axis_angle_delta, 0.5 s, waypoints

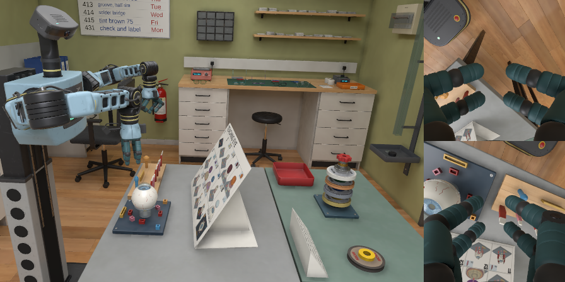R 373 -150 177, 0 0 -100, -41 91 0, 24, tips 19 -20 132, 19 20 131, -19 20 131, -19 -20 131. L 334 345 201, 0 0 -100, 64 77 0, 20, tips 19 18 109, 19 -18 109, -19 -18 109, -19 18 109. Base. Camera 678 -1196 638, -2 94 -34, 100 4 3

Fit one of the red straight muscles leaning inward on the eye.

right position: 0.2 -0.2 -0.1; rotation: 0.98 0.20 0.04 0.2; gripper: 2.4; index: 0.0 0.0 0.0; middle: 0.0 0.0 0.0; ring: 0.0 -0.1 0.0
left position: 0.2 -0.2 0.0; rotation: 0.95 0.29 -0.07 0.1; gripper: 2.0; thumb: 0.0 -0.1 0.0; index: 0.0 0.0 0.0; middle: 0.0 0.0 0.0; ring: 0.0 -0.1 0.0
base: -2.1 1.9 0.7
